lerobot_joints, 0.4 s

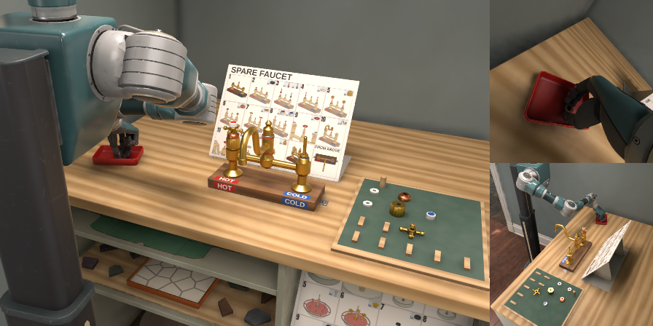R joints 61 -3 -93 73 25 -77 89, 537 189 882, 0 0 -100, 100 -4 0, 17, tips 15 30 125, 24 61 125, 7 62 126, -10 41 59, -21 41 53. Torso joints 805. Base. Camera -636 -498 1512, 87 22 -45, 25 -97 2
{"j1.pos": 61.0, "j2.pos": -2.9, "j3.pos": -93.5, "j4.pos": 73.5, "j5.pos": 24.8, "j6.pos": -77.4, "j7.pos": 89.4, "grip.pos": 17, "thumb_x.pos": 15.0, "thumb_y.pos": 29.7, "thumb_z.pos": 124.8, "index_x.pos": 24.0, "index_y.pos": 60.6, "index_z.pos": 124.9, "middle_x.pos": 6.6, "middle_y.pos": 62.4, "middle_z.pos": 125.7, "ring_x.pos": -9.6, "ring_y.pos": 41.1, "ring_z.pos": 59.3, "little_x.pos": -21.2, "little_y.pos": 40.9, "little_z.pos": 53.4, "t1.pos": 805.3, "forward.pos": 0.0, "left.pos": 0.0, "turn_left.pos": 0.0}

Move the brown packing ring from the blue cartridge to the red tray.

{"j1.pos": 60.5, "j2.pos": -3.2, "j3.pos": -93.9, "j4.pos": 72.6, "j5.pos": 24.3, "j6.pos": -77.1, "j7.pos": 89.3, "grip.pos": 2, "thumb_x.pos": 15.9, "thumb_y.pos": 35.0, "thumb_z.pos": 123.5, "index_x.pos": 23.7, "index_y.pos": 58.7, "index_z.pos": 124.3, "middle_x.pos": 6.4, "middle_y.pos": 58.6, "middle_z.pos": 124.4, "ring_x.pos": -9.7, "ring_y.pos": 41.2, "ring_z.pos": 59.3, "little_x.pos": -20.8, "little_y.pos": 41.0, "little_z.pos": 53.3, "t1.pos": 805.3, "forward.pos": -0.1, "left.pos": 0.0, "turn_left.pos": 0.0}
